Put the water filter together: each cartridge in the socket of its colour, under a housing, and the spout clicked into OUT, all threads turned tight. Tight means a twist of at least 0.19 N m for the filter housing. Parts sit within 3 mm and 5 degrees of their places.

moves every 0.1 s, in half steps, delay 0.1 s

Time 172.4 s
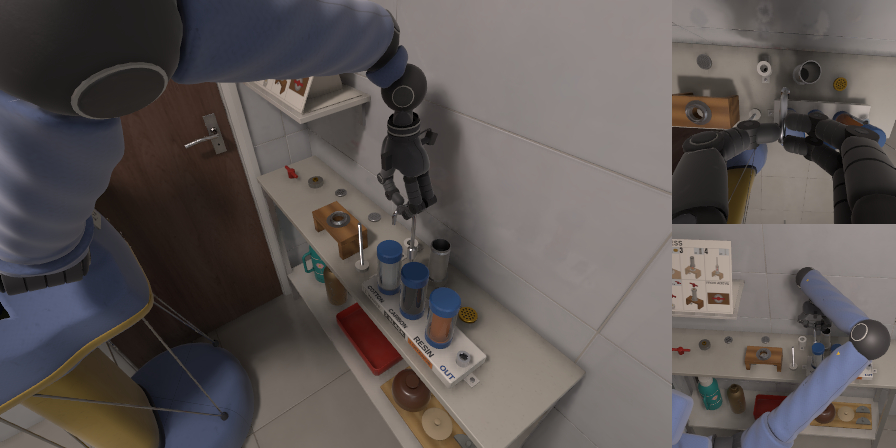C540 R526617394503600502553500415003t500485659i515510660m485510660e458503308

R538490398499500497500
R546492400500500496500t500508495i500494497m500493496
R548492399500500496500e490526447
R550492400500500496500e492526452
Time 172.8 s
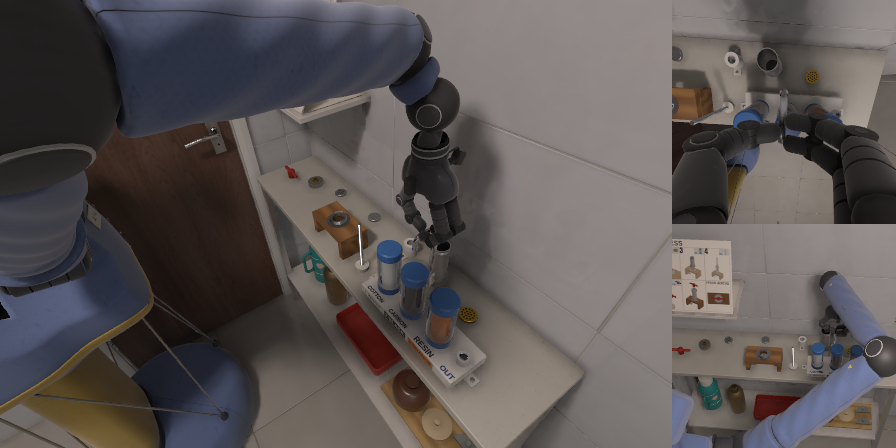C540 R535616371505600504553501415002t500485659i515510660m485510660e453506293

R550492400500500496500t500510494i500493496m500492496e491518463
R546492400e479490484
R538488400e476484489
R511484401496500498500
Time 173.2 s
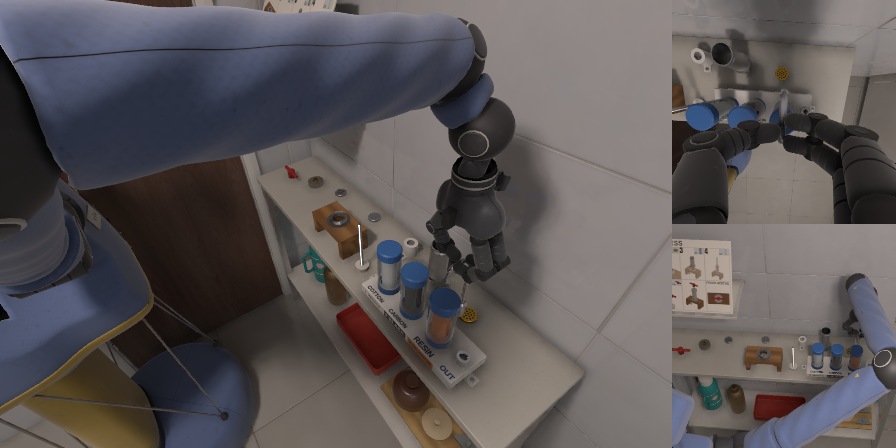C540 R545615349506600505553501415002t500485659i515510660m485510661e449508285

R483488402495500502500
R469506426495500504500
R470522459495500504500e491498491
R481520485e500494504
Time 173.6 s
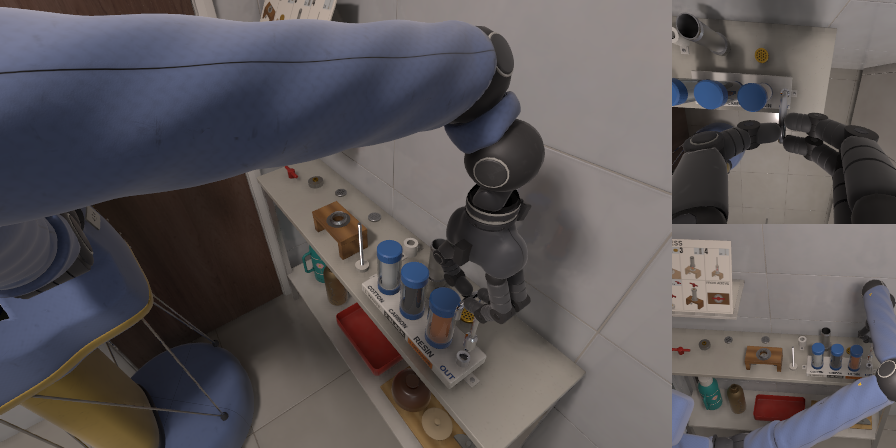C540 R542616332504600503553501415002t500485659i515510660m485510661e442508277

R490504497
hold
hold
hold
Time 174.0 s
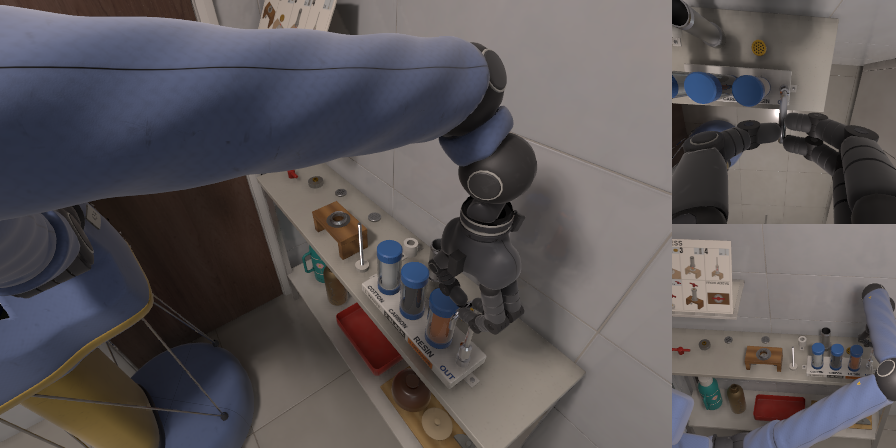C540 R541618330504600502553500415002t500485659i515510660m485510661e441506277

hold
R498494499505500496500
R497494496508500493500
R496494495507500495500
R496496498504500497500
